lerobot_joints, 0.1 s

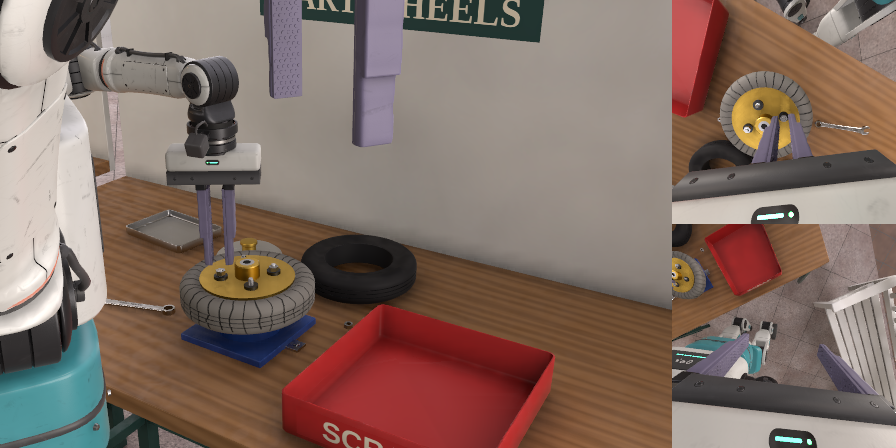R joints -1 138 46 93 148 -115 40, 280 -276 492, 0 0 -100, 0 -100 0, 128. L joints 93 62 -87 127 94 -93 -49, 359 244 137, 0 0 -100, -92 40 0, 18. Torso joints 363. Base. Camera 53 -747 620, 41 82 -39, 90 -44 1
{"right_j1.pos": -1.3, "right_j2.pos": 138.2, "right_j3.pos": 46.4, "right_j4.pos": 93.2, "right_j5.pos": 148.3, "right_j6.pos": -115.1, "right_j7.pos": 39.6, "right_grip.pos": 100, "left_j1.pos": 93.0, "left_j2.pos": 62.0, "left_j3.pos": -87.5, "left_j4.pos": 126.7, "left_j5.pos": 94.1, "left_j6.pos": -93.4, "left_j7.pos": -48.6, "left_grip.pos": 14, "t1.pos": 363.0, "forward.pos": 0.0, "left.pos": 0.0, "turn_left.pos": 0.0}

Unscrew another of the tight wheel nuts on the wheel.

{"right_j1.pos": -1.3, "right_j2.pos": 138.2, "right_j3.pos": 46.4, "right_j4.pos": 93.2, "right_j5.pos": 148.3, "right_j6.pos": -115.1, "right_j7.pos": 39.6, "right_grip.pos": 100, "left_j1.pos": 91.6, "left_j2.pos": 62.1, "left_j3.pos": -85.9, "left_j4.pos": 126.7, "left_j5.pos": 93.8, "left_j6.pos": -94.0, "left_j7.pos": -77.6, "left_grip.pos": 14, "t1.pos": 362.9, "forward.pos": 0.1, "left.pos": 0.1, "turn_left.pos": 0.0}
